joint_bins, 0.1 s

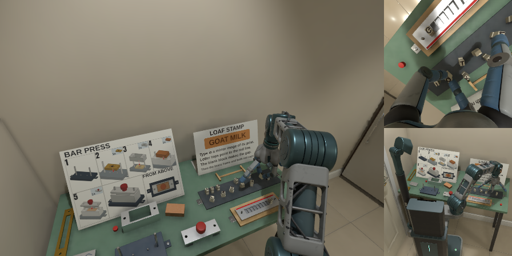R joints 88 -47 30 85 0 65 -38, 394 -452 848, 0 0 -100, 100 -5 0, 12, tips 0 -15 157, 118 0 143, 0 16 157, -117 0 144. Torso joints 479. Base. Camera 19 120 1473, 74 -41 -53, -48 -88 0

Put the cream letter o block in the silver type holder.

133 126 122 136 120 125 133 0 128 128 128 126 128 129 128 128 128 129 128 129 128 128 128 128
